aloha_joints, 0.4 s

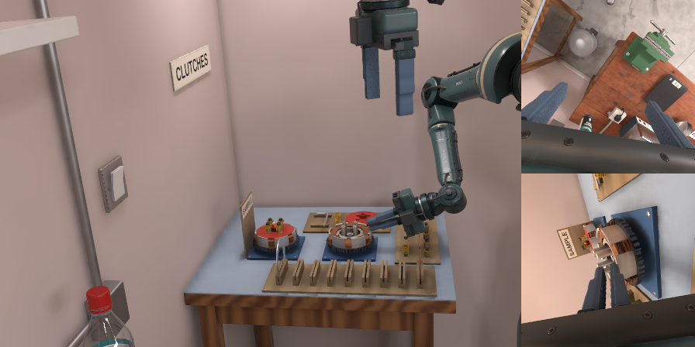R joints 24 75 -97 119 -47 -82 44, 333 -405 69, 87 -37 -33, -30 13 -94, 8. L joints 139 22 -128 58 -45 103 -154, 517 213 537, 0 0 -100, 0 100 0, 110. Torso joints 501. Base. Camera 823 1022 724, -14 -94 -31, -98 18 -9
[2.432, 0.378, -2.225, 1.019, -0.783, 1.793, -2.680, 1.00, 0.423, 1.305, -1.693, 2.078, -0.813, -1.431, 0.759, 0.07, 0.501, 0.000, 0.000, 0.000]

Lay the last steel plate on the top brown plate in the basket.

[2.433, 0.378, -2.225, 1.019, -0.783, 1.793, -2.680, 1.00, 0.572, 1.493, -1.587, 2.244, -0.230, -1.055, 0.457, 0.16, 0.501, 0.000, 0.000, 0.000]
